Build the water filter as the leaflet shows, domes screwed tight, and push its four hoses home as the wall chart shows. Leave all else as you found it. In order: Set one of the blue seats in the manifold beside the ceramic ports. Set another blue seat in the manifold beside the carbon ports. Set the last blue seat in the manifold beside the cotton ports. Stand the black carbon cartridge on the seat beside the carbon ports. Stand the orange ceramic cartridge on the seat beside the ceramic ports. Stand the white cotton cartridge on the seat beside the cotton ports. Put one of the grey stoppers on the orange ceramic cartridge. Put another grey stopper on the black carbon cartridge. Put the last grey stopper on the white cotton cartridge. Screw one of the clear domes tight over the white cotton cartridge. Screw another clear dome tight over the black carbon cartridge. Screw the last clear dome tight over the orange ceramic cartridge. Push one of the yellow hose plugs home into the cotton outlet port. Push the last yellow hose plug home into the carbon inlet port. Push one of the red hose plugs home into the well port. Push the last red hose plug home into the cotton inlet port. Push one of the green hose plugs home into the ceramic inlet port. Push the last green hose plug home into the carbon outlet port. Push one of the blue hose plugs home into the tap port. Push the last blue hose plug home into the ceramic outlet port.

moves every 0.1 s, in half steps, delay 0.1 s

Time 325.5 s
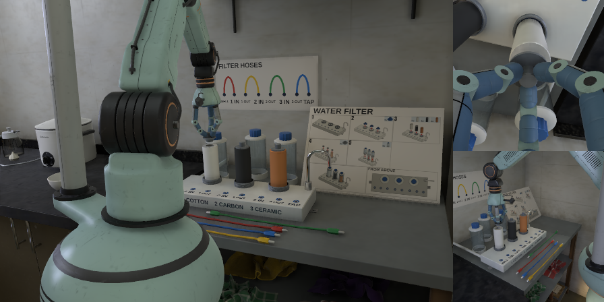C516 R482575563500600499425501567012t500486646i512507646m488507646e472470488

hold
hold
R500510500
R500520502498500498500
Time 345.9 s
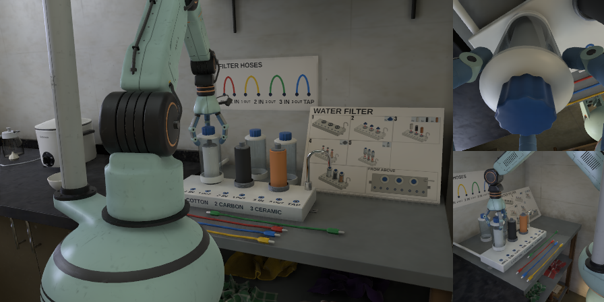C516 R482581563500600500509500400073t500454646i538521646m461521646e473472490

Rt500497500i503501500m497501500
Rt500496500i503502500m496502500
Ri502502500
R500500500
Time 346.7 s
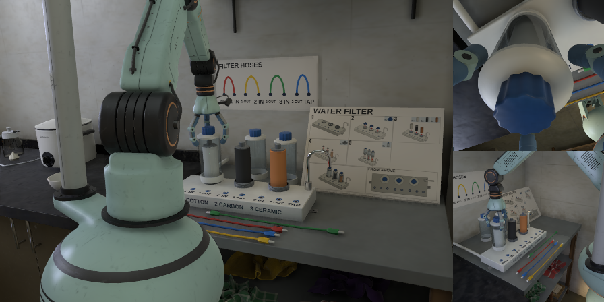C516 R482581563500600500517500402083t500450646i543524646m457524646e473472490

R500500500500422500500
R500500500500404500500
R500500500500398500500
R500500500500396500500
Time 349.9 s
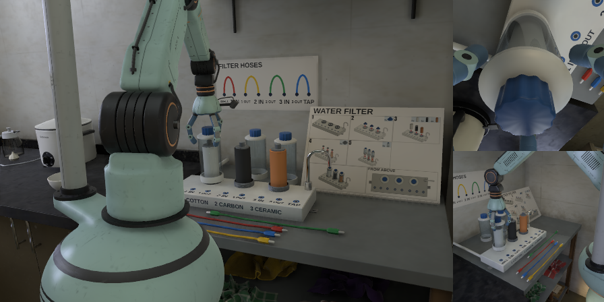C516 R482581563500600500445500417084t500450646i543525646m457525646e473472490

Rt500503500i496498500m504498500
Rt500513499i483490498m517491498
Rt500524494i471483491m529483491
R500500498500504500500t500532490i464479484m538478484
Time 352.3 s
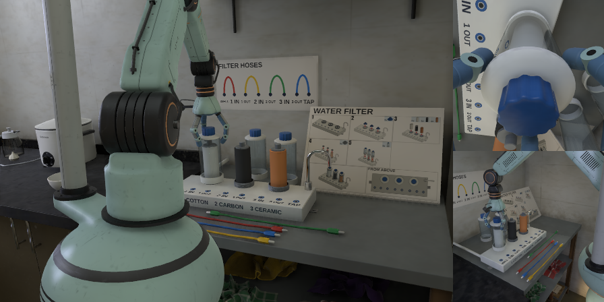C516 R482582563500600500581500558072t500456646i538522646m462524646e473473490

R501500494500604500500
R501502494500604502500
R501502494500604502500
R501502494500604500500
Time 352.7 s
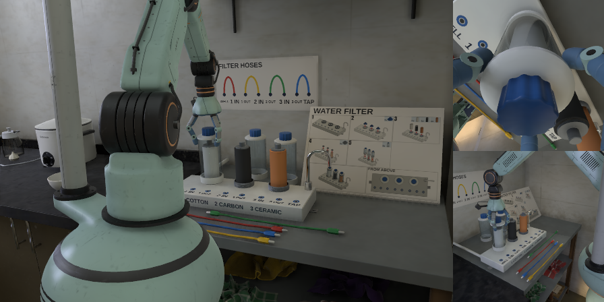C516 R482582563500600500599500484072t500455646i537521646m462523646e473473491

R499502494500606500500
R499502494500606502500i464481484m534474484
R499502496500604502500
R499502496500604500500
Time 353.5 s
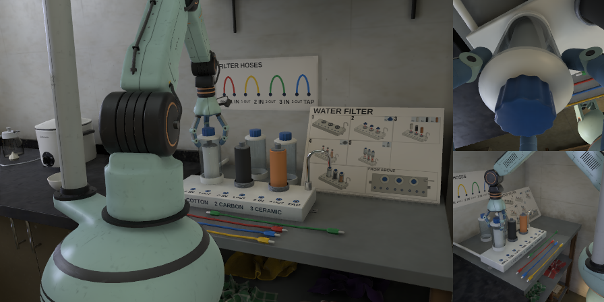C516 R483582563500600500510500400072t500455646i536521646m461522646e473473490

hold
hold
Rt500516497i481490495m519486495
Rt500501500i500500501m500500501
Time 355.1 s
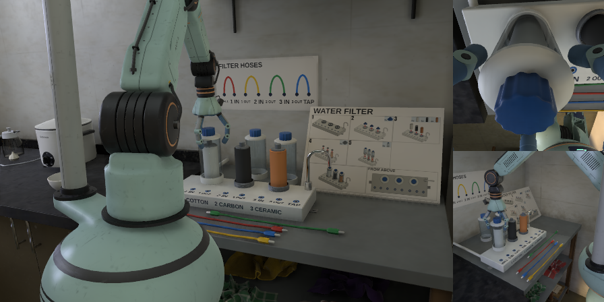C516 R482582563500600500568500427083t500450646i543525646m457525647e473472490

R500500500500396500500
R500500500500394500500
R500500500500394500500
R500500500500396498500
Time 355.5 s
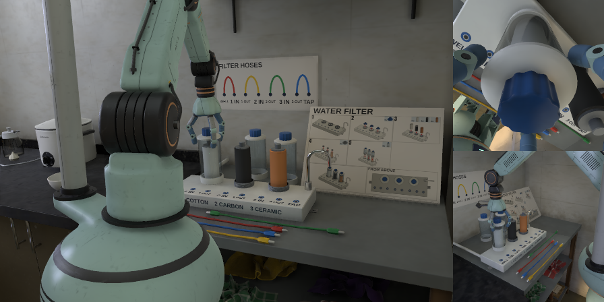C516 R482582563500600500600500496083t500450646i543525646m457525647e473473490

R500500500500396498500
R500500500500396500500i501500500
R500500500500396500500
R500500500500396500500
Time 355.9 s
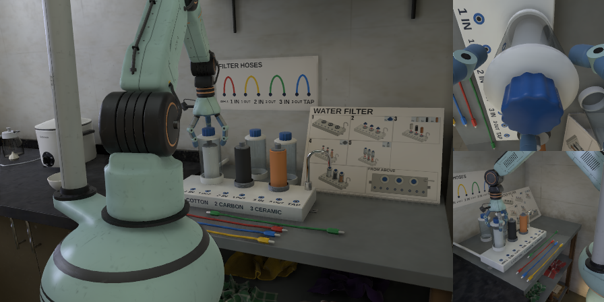C516 R482582563500600500574500567084t500450646i543525646m457525647e473472490

R500500500498394498500
R500500500500396498500
R500500500500396500500
R500500500500394500500
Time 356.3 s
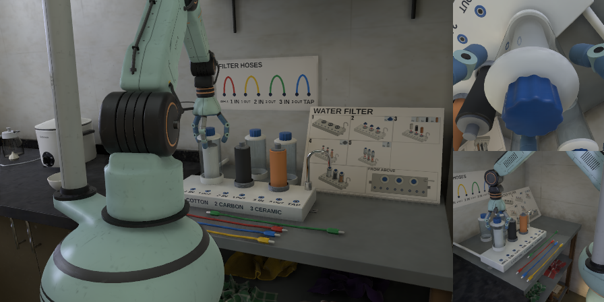C516 R482582563500600500504500600084t500450646i544525646m457525647e473472490

R500500500500396498500
R500500500500396498500
R500500500500394498500
R500500500498396500500
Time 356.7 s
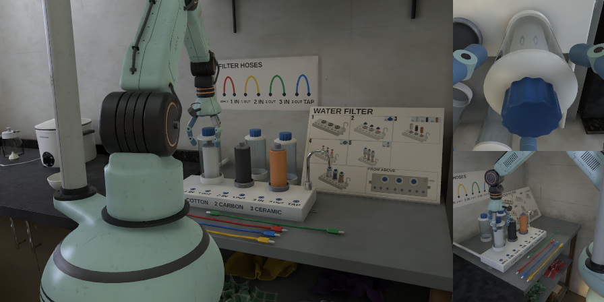C516 R482582563500600501432500573084t500450646i544525646m457525647e473472490

R500500500498396500500
R500500500500394498500
R500500500500394498500
R498500500500396500500
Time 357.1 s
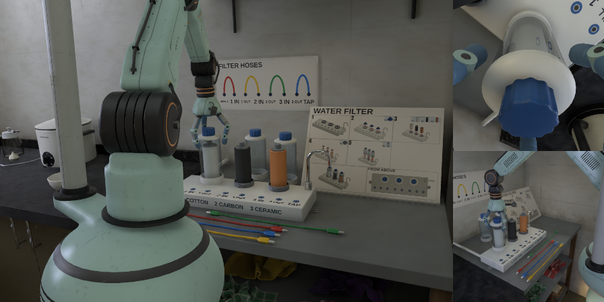C516 R482582563500600500401500513084t500450646i544525646m457525647e473472490

R500500500500396500500
R500500500500394498500
R500500500500404498500
R500500500500418500500
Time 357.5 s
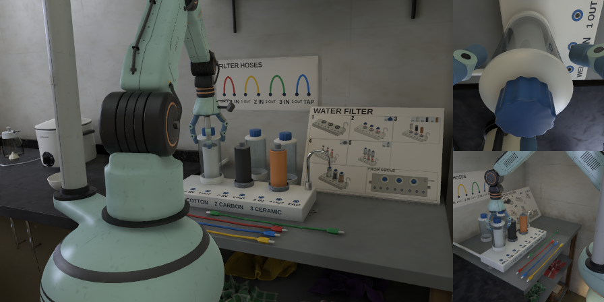C516 R482582563500600500425500433084t500450646i544525646m457525647e473472490

R500500500500444500500
R500500500500474500500
hold
hold
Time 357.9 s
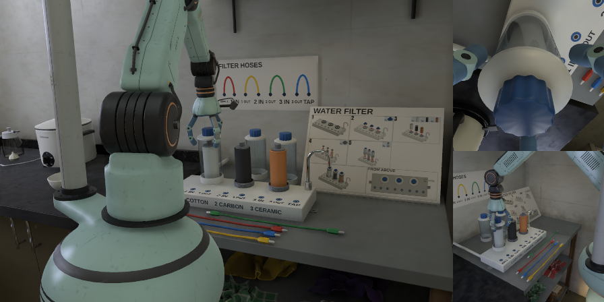C516 R482582563500600500445500416084t500450646i544525646m457525647e473472490

Rt500506500i495497500m505497500
Rt500503500i496498500m504498500
Rt500513498i483491497m516491497
Rt500524495i472484491m529484491
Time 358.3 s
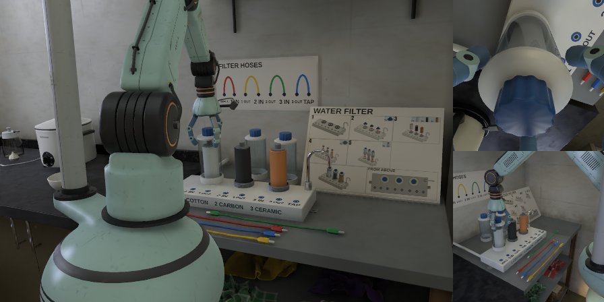C516 R482582563500600500445500417075t500453646i538522646m460523646e473472490

R500500500500504500500t500533491i464480485m538478484
R500500500500524500500
R500500500500550500500t500531491i466481486
R500500498500574500500
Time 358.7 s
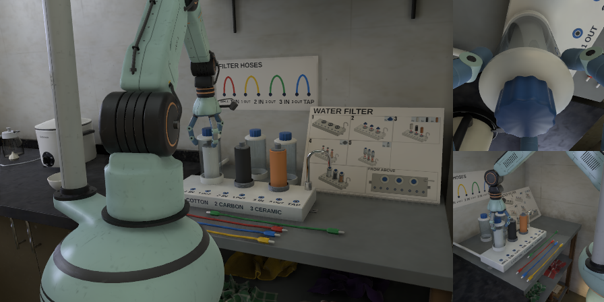C516 R482582563500600500430500428072t500455646i537521646m462523646e473473490

R500500498500592502500t500530491m535477484
R500500498500600502500
R500500498500600502500
R500500498500600500500
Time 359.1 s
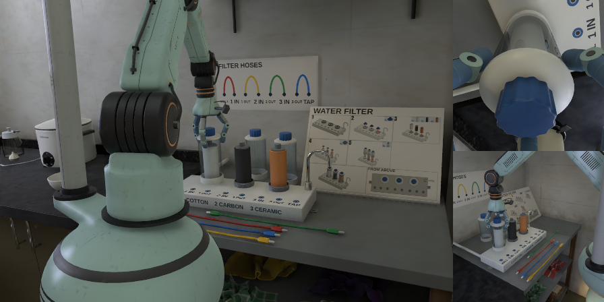C516 R482582563500600500400500491072t500455646i536522646m462523646e473472490

R502500498500602500500
R502500498500600502500
R502500498500600502500
R502500498500600502500i467479486m536475484
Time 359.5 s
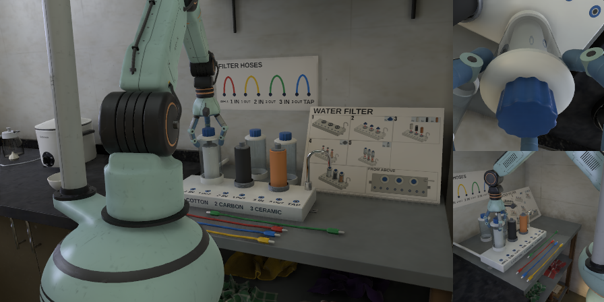C516 R482582563500600500422500562072t500456646i536522646m462524646e472473491

R502500498502600500500
R503500496502600500500
R503500496500600502500
R503500496500600502500
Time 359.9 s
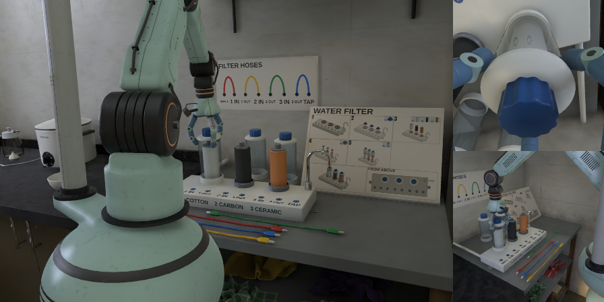C516 R482583563500600500486500599072t500456646i537522646m462524646e472473491

R503500496500600500500t500528492i465479485m534474484
R503500496500602500500
R503500494500600500500
R503500494500600500500
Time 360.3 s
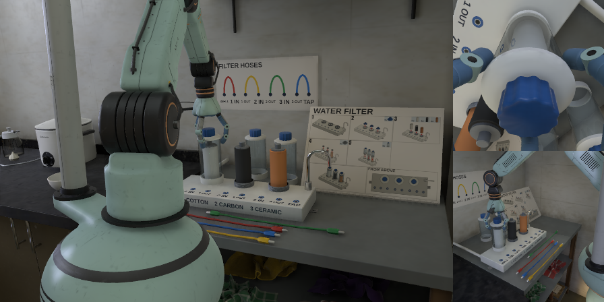C516 R482583563500600499549500587072t500456646i537522646m462524646e472473491

R503500494500600500500
R501500494502600500500
R501500494502602500500m533473485
R501500494500600502500
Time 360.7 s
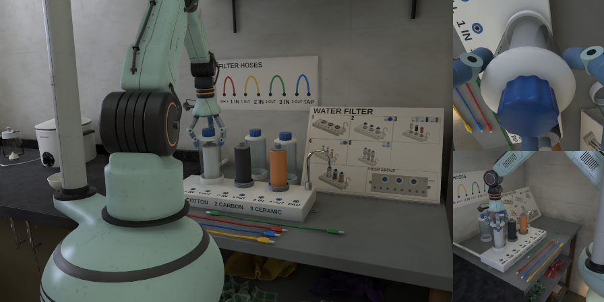C516 R482583563500600500598500520072t500455646i538521646m463524646e473473491

R501500494500596502500
R501500494500586500500
R499500494500572500500t500530491i464481484m532473484
R499500496500558500500
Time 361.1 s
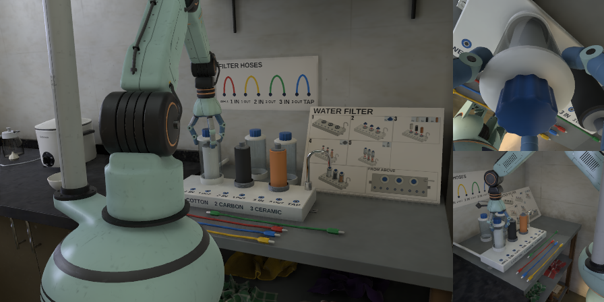C516 R482583563500600500591500458072t500455646i538520646m463523646e473473491

R499500496500548500500
R499500496500544500500
R499500496500544500500i463483485m531472485
R499498496500544500500
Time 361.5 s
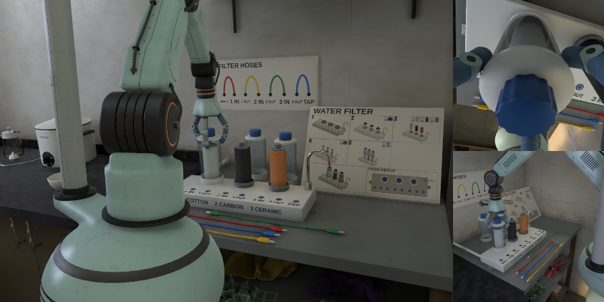C516 R482583563500600500572500430072t500455646i539519646m464524646e473473491

R498498498500542500500
R500500500500530500500i458489484m525468485
Ri455493484m521465485
Ri454496484m520463485
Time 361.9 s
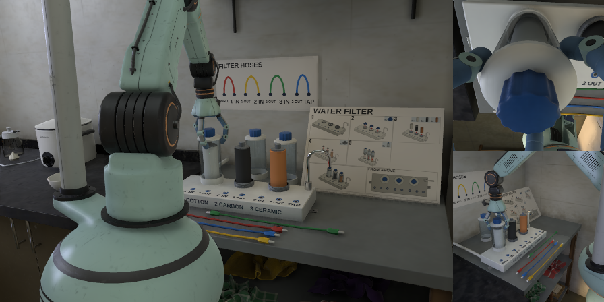C516 R482583562500600500560500420072t500455646i544514646m471528646e472473490

Ri453497484m519462484
Rt500523494i462495489m517470489
Rt500508499i488497499m507492498
R504498501t500499500i501500500m499501500
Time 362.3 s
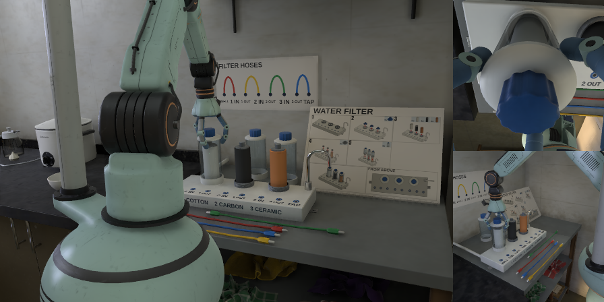C516 R482583563500600500560500420073t500454646i544514646m470528646e473473491

Rt500497500i503502500m497501500
Rt500496500i504503500m496501500
Rt500490500i507511500m485504500
Rt500489500i503511500m482501500
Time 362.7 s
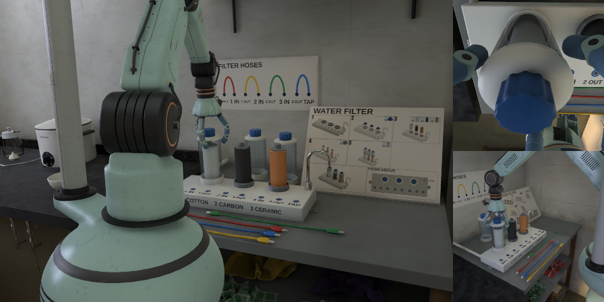C516 R483583563500600500557500418084t500448646i548517646m465531646e473473490

Rt500496500i501509500m487499500
Ri499505500m495497500
Rm499497501
Ri499502501
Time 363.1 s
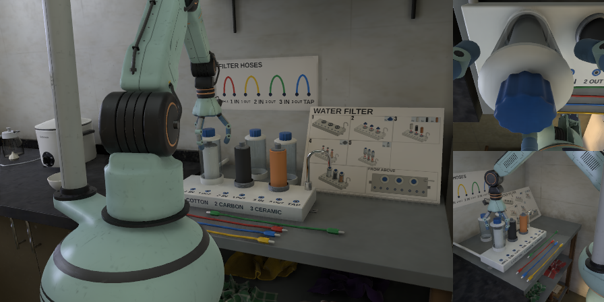C516 R482583563500600500556500417096t500444646i549526646m452529646e473473490

Ri499501500
Rt500501501
hold
R500494500
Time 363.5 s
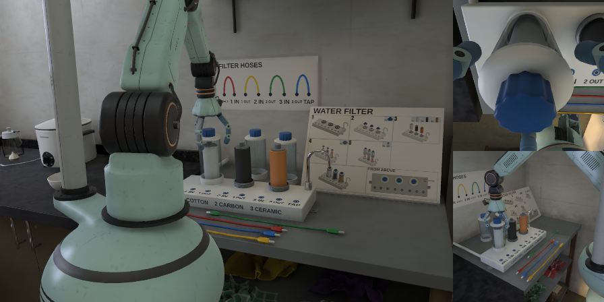C516 R482583563500600500556500417095t500444647i548527646m452528647e473473490

R500470500
R500446502
R500430500
R502430500500494500500
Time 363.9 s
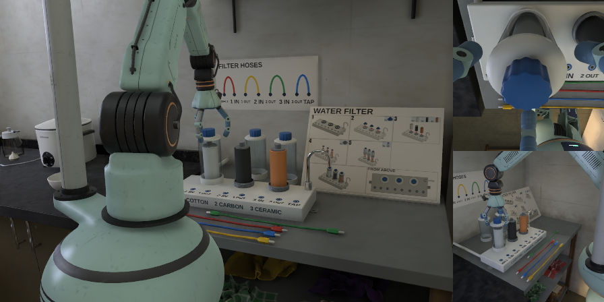C516 R482573563500600500556500417095t500445647i548527646m452528647e472469487

R511444510500476500500
R521462519500456500500
R534476529502438498500
R542484534503426496500
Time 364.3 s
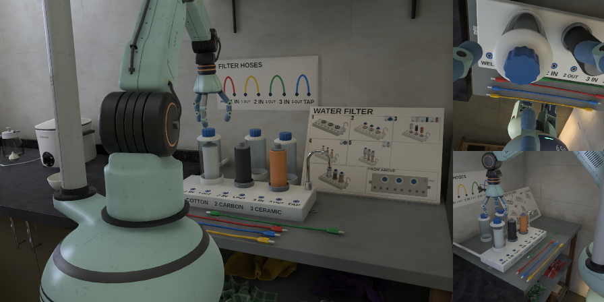C516 R487563567500600501578501438095t500445647i548527646m452528647e473469486

R542492534503418496500
R540498534503414496500
R538500534503414494500
R536502531503416494500
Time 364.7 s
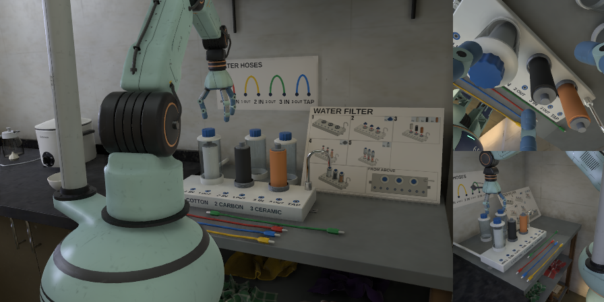C516 R494562573501600503599499488095t500445647i548527646m452528647e476473490

R534506529503414494500
R534508527503414494500
R533506527503414492500
R532508529501416492500
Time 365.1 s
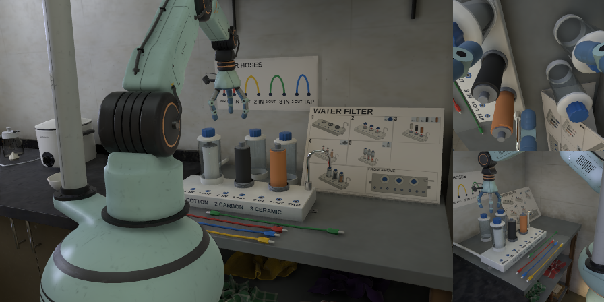C516 R503563580502600506582495557095t500445647i548527646m452528647e480480495

R532510529501414490500
R533512527501414490500
R533512527501414490500
R534516529501414490500
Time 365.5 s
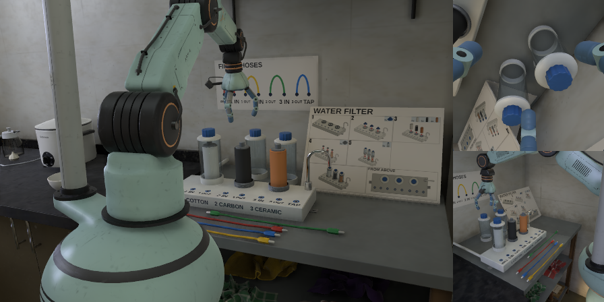C516 R509565586503600508539491592095t500445647i548527646m452528647e483485498

R536518531501416490500
R536520531499416490500
R536524531500416488500
R536530531502420488500
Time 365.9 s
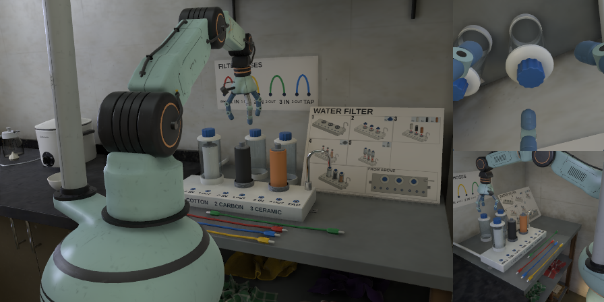C516 R518570593504599511468491594095t500445647i548527646m452528647e487498505

R531532527501434490500
R523530522501454492500
R510520512501474496500
R503506505500492498500
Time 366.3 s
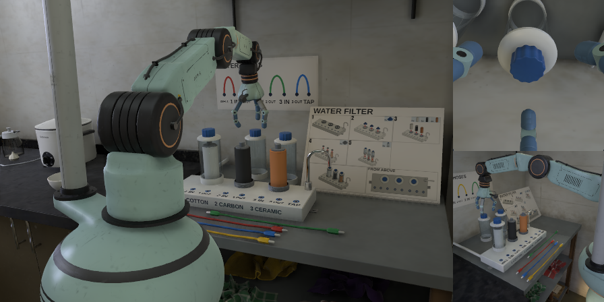C516 R523576598504599513436493576095t500445647i548527646m452528647e490509508

hold
hold
R501518504
R503536507
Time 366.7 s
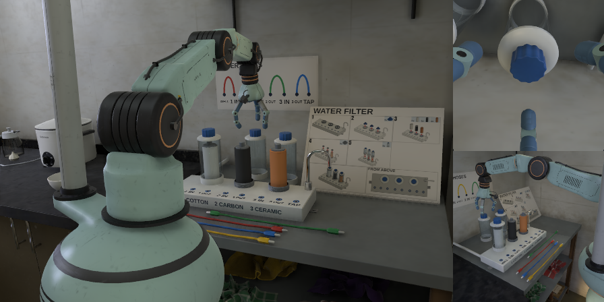C516 R523577598505599513435493576095t500445647i548527646m452528647e490510509

R503546508
R503544507
R503544507
R503544507
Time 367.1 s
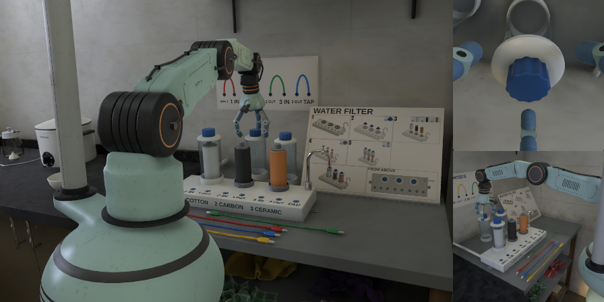C516 R523587600505599513436493576095t500445647i548527646m452528647e491517510

R501542506
R501538504
R502524502
hold
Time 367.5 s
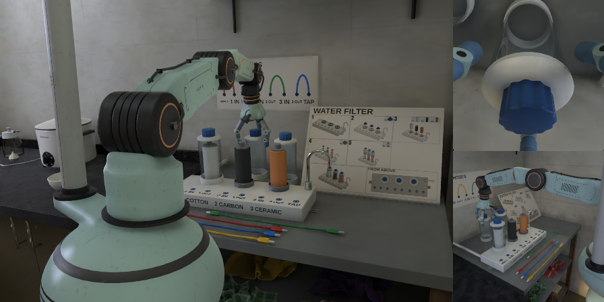C516 R524595601505599513436493576095t500445647i548527646m452528647e491522511

hold
hold
Rt500511500i489494501m510494500
hold
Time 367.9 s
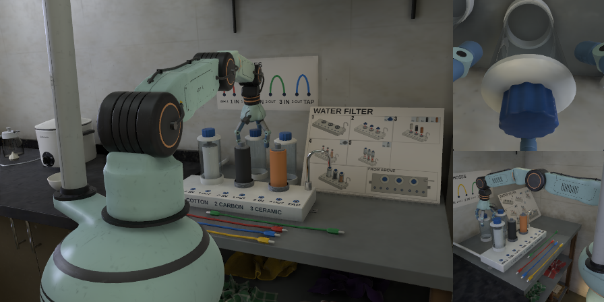C516 R524595601505599513436493576091t500447647i546526647m453527647e491522511

Rt500510499i489494500m510494499
Rt500503500i499499500m502499500
Rt500511498i485492497m514492497
Rt500523494i471483490m529484491
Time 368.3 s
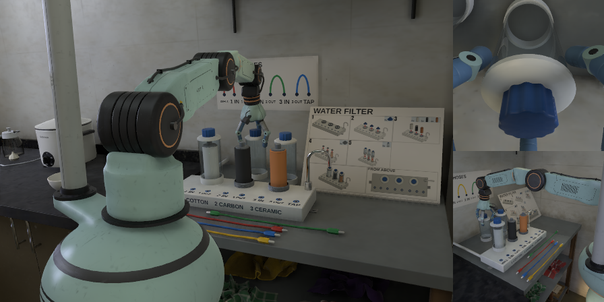C516 R524595601505599513436493576077t500454647i540523647m460523647e491522511

Rt500531490i461477482m539478483
hold
R500484500500498500500i462478483m537479484
R498458498500494500500
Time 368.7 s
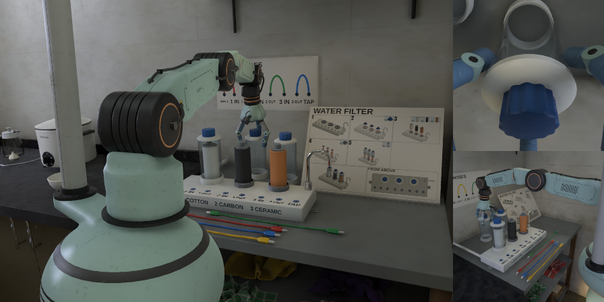C516 R524594601505599513435493576073t500456646i539522646m461522646e491522511

R497430492500488500500
R495406481498478500500
R494394471498470500500
R490394460498464500500
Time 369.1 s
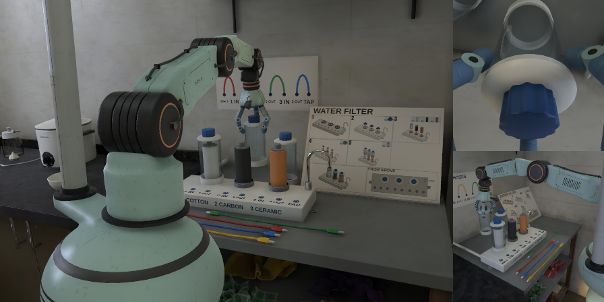C516 R523575597503599513424494565072t500456646i539522646m461522646e491508508

R487402452498460500500
R484406441498456500500
R482414431498456502500
R479420422498456502500
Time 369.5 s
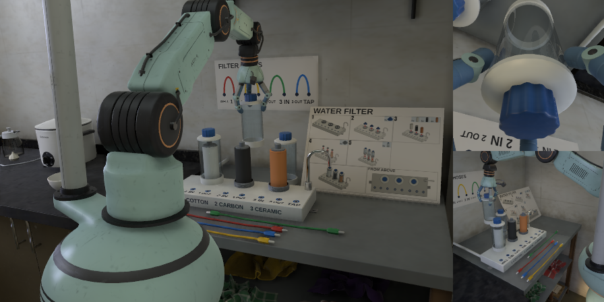C516 R519555585499599513408494538072t500456646i539522646m461522646e489485496

R476432414500458500500
R475442407500458500500
R473454403500462502500
R472468401500466502500
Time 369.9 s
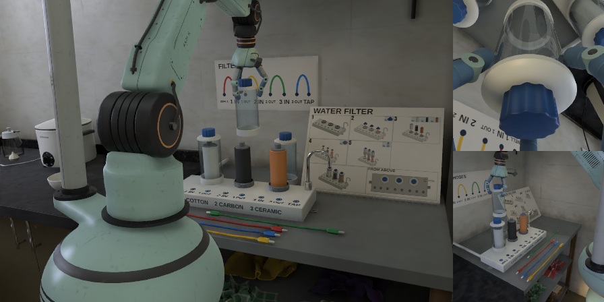C516 R514543565495599513401493508072t500456646i539522646m461522646e484465478

R474484411498472500500
R480502430498480500500
R490510460498490502500
R496506483
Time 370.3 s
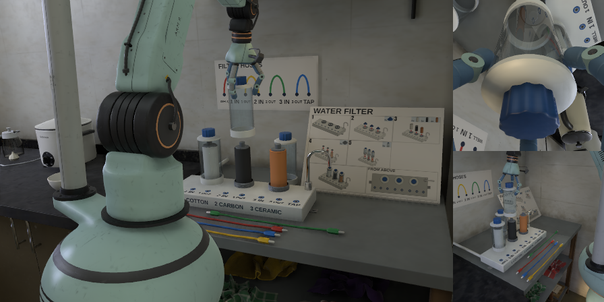C516 R510542550492599512400493493072t500456646i539522646m461522646e481457466

hold
R500498500500500500500
hold
hold
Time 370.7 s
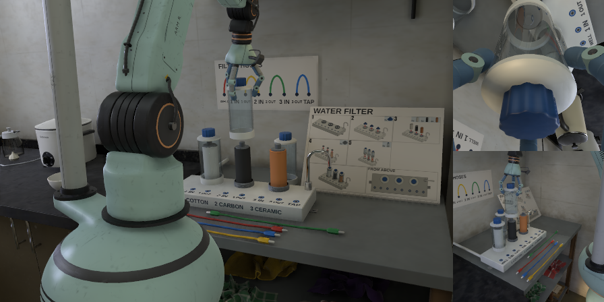C516 R510542550492599512401493493072t500456646i539522646m461522646e481457466

R502518500
R502538500
R502552500
R500556500
